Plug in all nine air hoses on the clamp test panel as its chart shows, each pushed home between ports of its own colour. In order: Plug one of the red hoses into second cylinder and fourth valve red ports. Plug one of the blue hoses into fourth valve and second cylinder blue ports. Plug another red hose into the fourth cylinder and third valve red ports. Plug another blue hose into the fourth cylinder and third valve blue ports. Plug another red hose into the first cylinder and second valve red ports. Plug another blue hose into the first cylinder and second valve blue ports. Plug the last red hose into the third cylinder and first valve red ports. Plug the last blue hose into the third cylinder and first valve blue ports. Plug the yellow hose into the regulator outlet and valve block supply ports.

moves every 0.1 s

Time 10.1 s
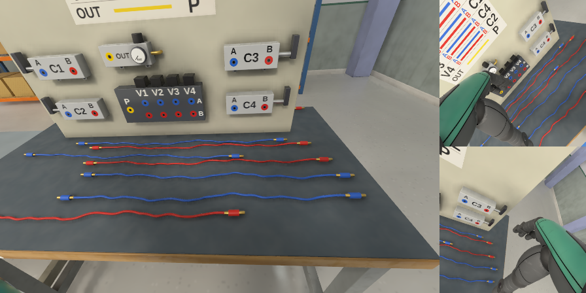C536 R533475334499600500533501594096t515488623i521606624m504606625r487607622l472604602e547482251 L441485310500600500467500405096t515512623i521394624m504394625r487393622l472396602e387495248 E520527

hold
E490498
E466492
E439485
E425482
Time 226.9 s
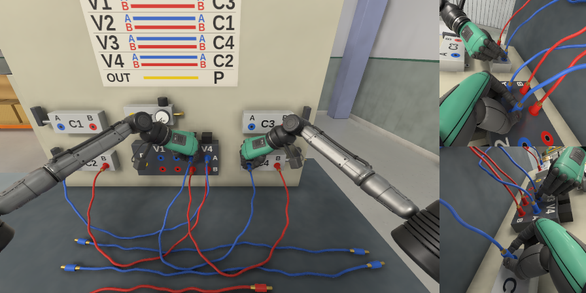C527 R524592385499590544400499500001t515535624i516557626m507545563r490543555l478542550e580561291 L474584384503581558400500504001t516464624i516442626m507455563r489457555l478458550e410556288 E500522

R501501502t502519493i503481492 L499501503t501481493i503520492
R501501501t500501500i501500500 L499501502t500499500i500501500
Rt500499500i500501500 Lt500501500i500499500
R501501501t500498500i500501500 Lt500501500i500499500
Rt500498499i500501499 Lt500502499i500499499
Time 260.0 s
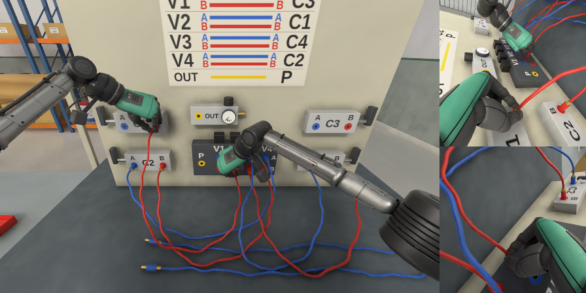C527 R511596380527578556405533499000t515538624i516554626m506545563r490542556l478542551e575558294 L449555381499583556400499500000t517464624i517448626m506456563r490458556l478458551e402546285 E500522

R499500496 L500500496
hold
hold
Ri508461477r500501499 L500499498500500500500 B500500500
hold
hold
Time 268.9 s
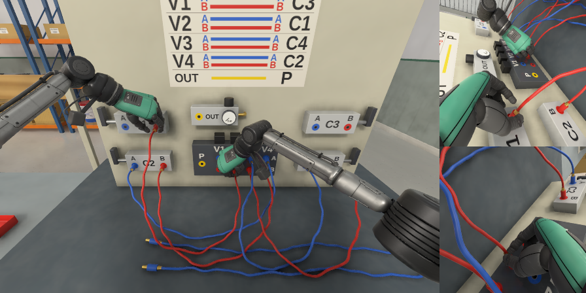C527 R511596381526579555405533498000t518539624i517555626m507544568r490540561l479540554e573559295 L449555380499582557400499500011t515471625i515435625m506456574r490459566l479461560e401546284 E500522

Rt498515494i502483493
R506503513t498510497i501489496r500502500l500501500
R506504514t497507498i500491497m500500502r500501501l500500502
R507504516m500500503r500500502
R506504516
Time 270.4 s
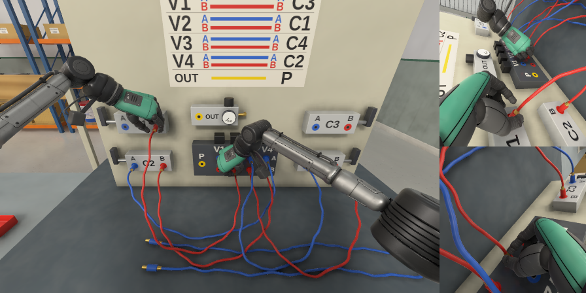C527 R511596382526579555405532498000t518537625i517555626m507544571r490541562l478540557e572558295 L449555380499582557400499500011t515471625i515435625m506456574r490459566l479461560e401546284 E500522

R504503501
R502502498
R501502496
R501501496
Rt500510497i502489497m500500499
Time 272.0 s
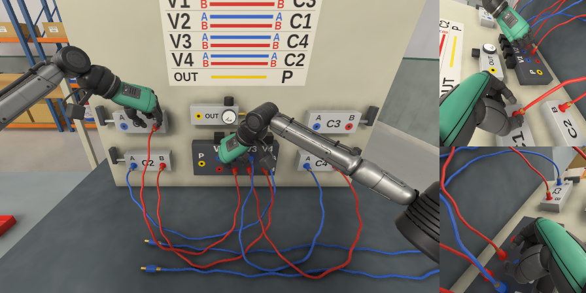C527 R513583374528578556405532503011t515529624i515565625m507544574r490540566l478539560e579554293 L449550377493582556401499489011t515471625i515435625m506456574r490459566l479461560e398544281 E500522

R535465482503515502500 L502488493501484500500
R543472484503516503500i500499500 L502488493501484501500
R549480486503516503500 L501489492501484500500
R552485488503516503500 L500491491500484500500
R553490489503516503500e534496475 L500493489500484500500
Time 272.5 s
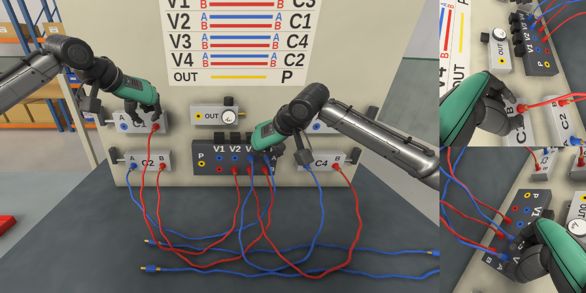C527 R538569366540576551409525534011t515529624i515565626m507544574r490540566l478539560e597551283 L448544372475582552409500458011t515471625i515435625m506456574r490459566l479461560e395541279 E500522

R553495489503516502500 L500496488501484501500
R554498490503516502500 L500500487501484501500
R554501491503516503500 L499502487501484500500
R554504492503516503500 L499504488500484500500
R554507492503516503500 L499505489500484500500
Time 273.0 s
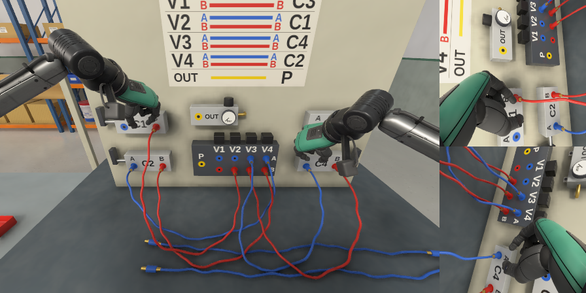C527 R568569361550576542422518560011t515529624i515565626m507544574r490540566l478539560e613551268 L447545365461581544426500433011t515471625i515435625m506456574r490459566l479461560e393540277 E500522

R553510492503516502500 L500505489500484501500
R553512492503516502500 L500504489501484501500e502495502
R552515493503516503500 L500502488501484501500
R552518494503516503500 L499502488500484500500
R550520494504516502500 L499500488500484500500
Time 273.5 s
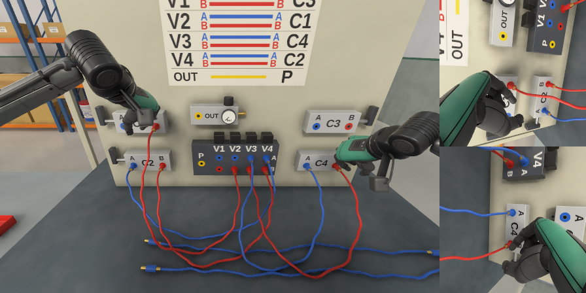C527 R593576357556577532440511579011t515529624i515565626m507544574r490540566l478539560e622550252 L447546359450580533446501416011t515471625i515435625m506456574r490459566l479461560e394538278 E500522

R549523494504516502500 L499499488500484501500
R548526494504516502500 L499499488500484501500
R547528493503516503500 L500500488500484501500
R546529493503516503500 L499502488501484500500
R546528493504515502500 L499503489501484500500
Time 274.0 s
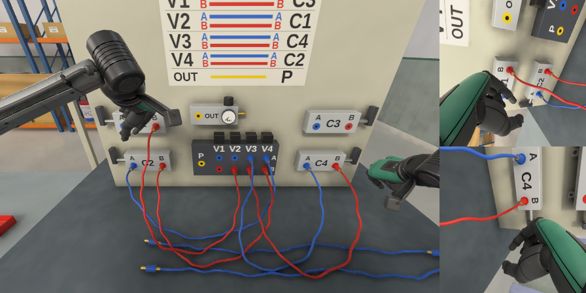C527 R619590353560578519466503594011t515529624i515565626m507544574r490540566l478539560e626549242 L446547352442580518473502404011t515471625i515435625m506456574r490459566l479461560e398537281 E500522

R543524493503514502500 L498504490500485501500
R537519493503512502500 L499504492500488501500
R529512494502509501500 L499504494500491501500e505495503
R521507495501506501500 L499503496500493500500e504493502
R511502497501504500500 L500501498e501493500
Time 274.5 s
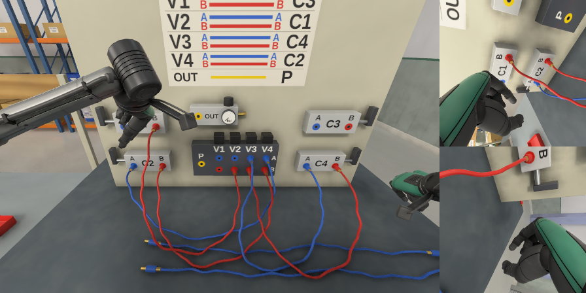C527 R637599350560579511484498599011t515529624i515565626m507544574r490540566l478539560e626548238 L445549348439579506493502400011t515471625i515435625m506456574r490459566l479461560e401536283 E500522

L500501499e502498501
hold
hold
hold
hold
B497499500
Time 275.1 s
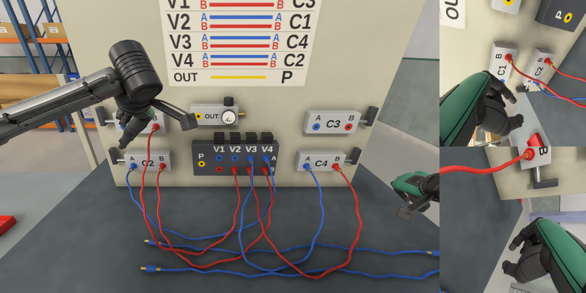C527 R638599350560579510486498599011t515529624i515565626m507544574r490540566l478539560e626548238 L445549348439579505494502400011t515471625i515435625m506456574r490459566l479461560e401535283 E500522

B487495500
B474490500
B463485499
B456482499
B453481499
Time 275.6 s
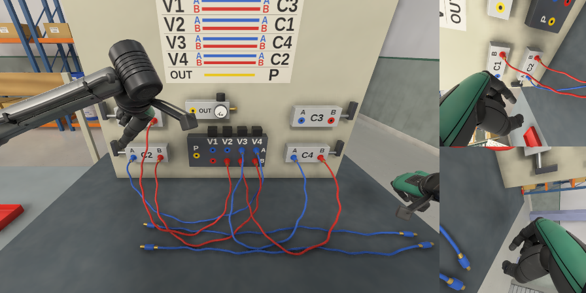C527 R638599350560579510486498599011t515529624i515565626m507544574r490540566l478539560e625548242 L445549348439579505494502400011t515471625i515435625m506456574r490459566l479461560e400535286 E500522

B456483499
B464486499
B475490500
B487495500
hold
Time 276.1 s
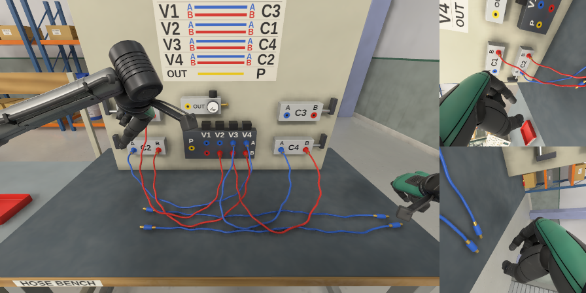C527 R637599350560579511486497599011t515529624i515565626m507544574r490540566l478539560e626548240 L445549348439579506494503400011t515471625i515435625m506456574r490459566l479461560e400535284 E500522

L498502504499500500500
hold
hold
hold
R499500499 L500513498
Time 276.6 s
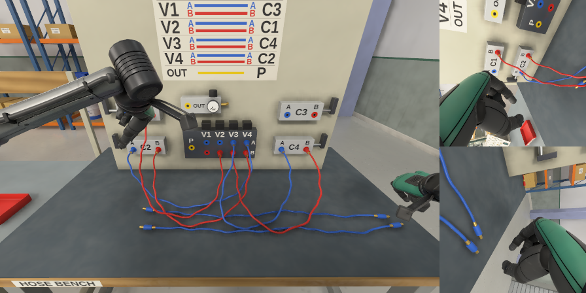C527 R638599350560579510486498599011t515529624i515565626m507544574r490540566l478539560e626548239 L445549348439579505494502400011t515471625i515435625m506456574r490459566l479461560e401535284 E500522

R498501500 L500529498
R497502500 L504542492
R497503500 L509547484
R498506499 L512550479
R500509499 L513550478e499518498
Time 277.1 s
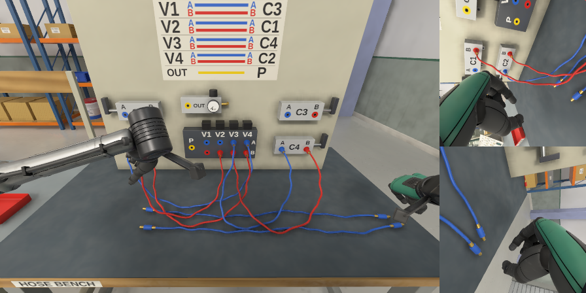C527 R636601349560579510486498599011t515529624i515565626m507544574r490540566l478539560e626548239 L449573341439579505494502400011t515471625i515435625m506456574r490459566l479461560e399545282 E500522

R500510500 L512551482500499500500
R500510500 L508551489
R499510500 L499548504500500500500
R499509500500499500500 L490543519
R500508500 L486538525
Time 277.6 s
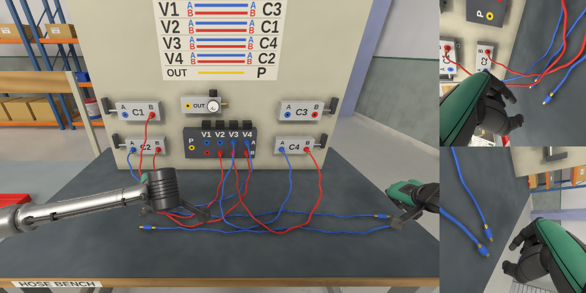C527 R636607350560579511485498599011t515529624i515565626m507544574r490540566l478539560e626550239 L449598342439579505495502400011t515471625i515435625m506456574r490459566l479461560e399555281 E500522

R501507500 L487533523e500507498
R500506500 L491526515
R500504500 L496519507501500500500
R500502499 L499511502
hold
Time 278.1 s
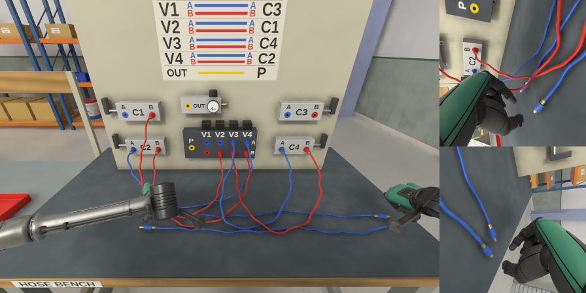C527 R636609350560579511485498599011t515529624i515565626m507544574r490540566l478539560e626551240 L446609347439579505495502400011t515471625i515435625m506456574r490459566l479461560e399558280 E500522

hold
hold
hold
R500510502 L498510501
R501520504500500501500 L496522501500501500500
R500528503 L497531501
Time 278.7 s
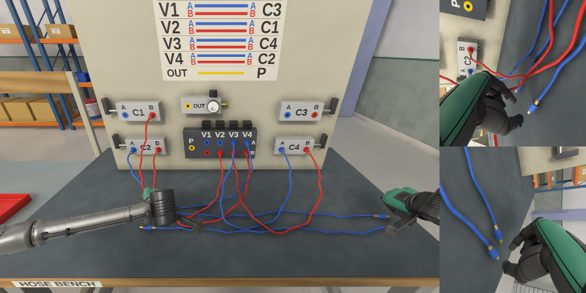C527 R637615351560580511485498599011t515529624i515565626m507544574r490540566l478539560e625552241 L445615348439579505494502400011t515471625i515435625m506456574r490459566l479461560e399560279 E500522

R500529502 L499531501
R500523500 L500523500
R500512500 L500513500
R500504499 L500505499
hold
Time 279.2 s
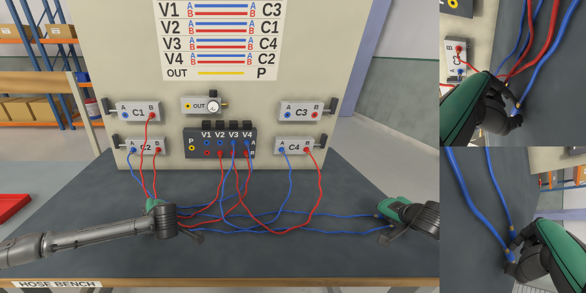C527 R637623351559580511485498599010t514529624i515565626m507544574r490540566l478539560e624556243 L445624348439579506494502400010t514471624i515435625m506456574r490459566l479461560e401564279 E500522

hold
Lt502501500
Rt501502501i500496500 Lt502498500i500502500
R500501501t501504500i501494500 L499501500t501495500i500504500
R500502501t501505500i501494500 L499502500t501496500
Rt501506500i501493500 Lt501495500i500504500
Rt501505500i501492500 Lt502495500i501504500
